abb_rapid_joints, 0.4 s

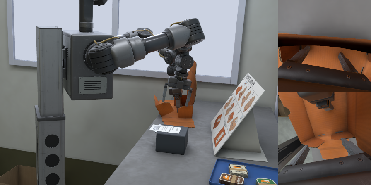R joints 108 4 -113 91 -65 26 108, 494 -32 89, -14 5 -99, 93 -33 -15, 108. L joints 98 13 -114 87 -62 3 135, 588 102 16, 14 -8 -99, -48 -87 0, 96. Torso joints 689. Base. Camera -254 -1545 500, 34 92 -22, 94 -33 4
T_ROB_R: MoveAbsJ [108.1,3.9,-113.1,90.9,-65.0,25.9,107.7], vmax, fine, tool0;
T_ROB_R: g_MoveTo 108.0;
T_ROB_L: MoveAbsJ [98.3,13.0,-114.3,86.5,-61.6,2.9,135.4], vmax, fine, tool0;
T_ROB_L: g_MoveTo 95.8;
Set_torso [689.3];
Set_base [0.0,0.0,0.0];

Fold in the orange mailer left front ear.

T_ROB_R: MoveAbsJ [107.8,2.6,-114.6,90.7,-65.0,21.0,107.6], vmax, fine, tool0;
T_ROB_R: g_MoveTo 56.4;
T_ROB_L: MoveAbsJ [97.2,12.2,-115.4,85.3,-61.5,1.8,135.1], vmax, fine, tool0;
T_ROB_L: g_MoveTo 96.2;
Set_torso [688.1];
Set_base [0.1,0.0,0.0];
